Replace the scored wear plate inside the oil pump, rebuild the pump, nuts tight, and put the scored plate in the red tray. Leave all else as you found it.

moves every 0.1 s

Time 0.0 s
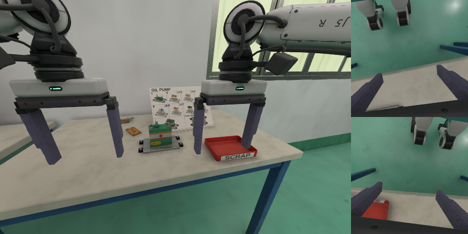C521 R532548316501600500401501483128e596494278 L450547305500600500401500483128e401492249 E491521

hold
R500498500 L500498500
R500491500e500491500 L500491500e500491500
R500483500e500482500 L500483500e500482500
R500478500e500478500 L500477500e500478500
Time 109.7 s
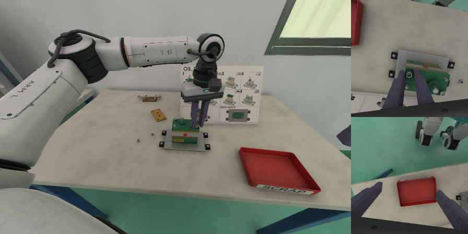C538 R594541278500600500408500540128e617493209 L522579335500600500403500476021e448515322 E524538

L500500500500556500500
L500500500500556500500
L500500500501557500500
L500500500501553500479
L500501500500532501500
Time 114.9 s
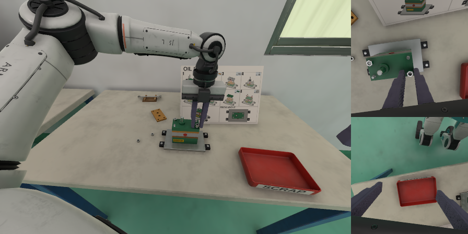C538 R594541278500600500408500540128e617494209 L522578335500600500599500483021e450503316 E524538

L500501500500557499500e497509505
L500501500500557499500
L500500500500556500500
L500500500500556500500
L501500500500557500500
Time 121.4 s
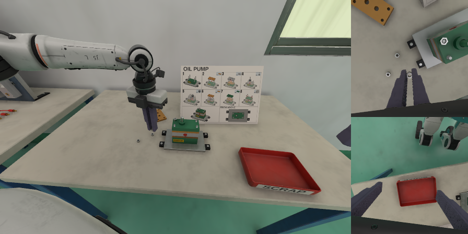C538 R594541278500600500408500540128e617494209 L477585338500600500593500464012e407510310 E524538

L483541501500547501500
L490537500500541501500
L495532500500533500500
L498525500500519500500
L500517500500507499510
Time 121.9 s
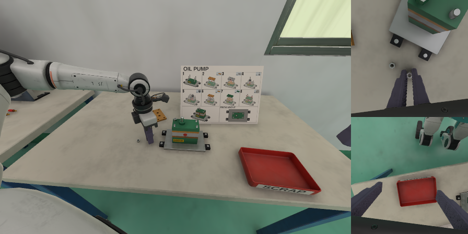C538 R594541278500600500408500540128e617494209 L472604338499600500550500414012e404520311 E524538

L500509500
hold
hold
hold
hold
hold
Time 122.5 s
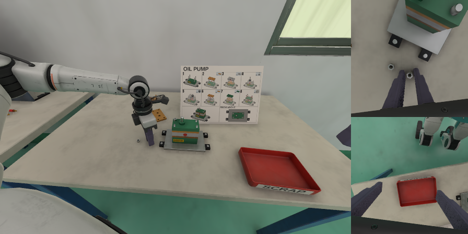C538 R594541278500600500408500540128e617494209 L472606338500600500549500413021e403521312 E524538

L500501501
hold
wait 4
L501500500
hold
hold
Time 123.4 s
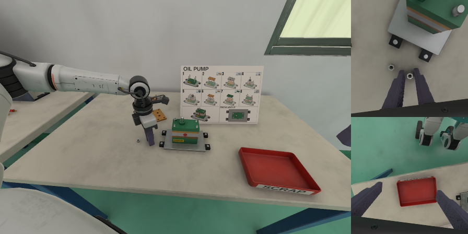C538 R594541278500600500408500540128e617494209 L472607338500600500549500413022e404521312 E524538

hold
L500489500500501500500
L501477501500504500500
L508468502500514500500e507484499
L516464504500524501500e515482503
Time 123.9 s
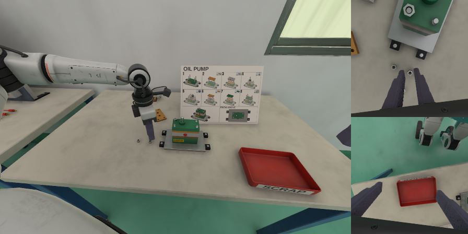C538 R594541278500600500408500540128e617494209 L475596339500600500535500406022e405517311 E524538

L524461506500531501500e522484507
L528461508500534500500e526485508
L531462509500534500500e529485507
L532464509500534500500e532486507
L531467508500532500500
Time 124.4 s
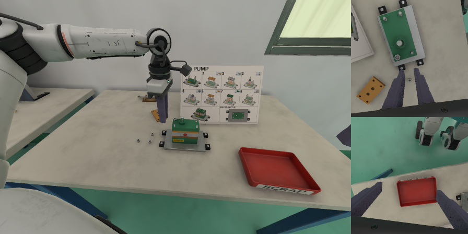C538 R594541278500600500408500540128e617494209 L491574343500600500472500404022e419509315 E524538

L528473507500528500500
L523485506500522500500
L518495506501516500500
L510500503501509500500
L503500501
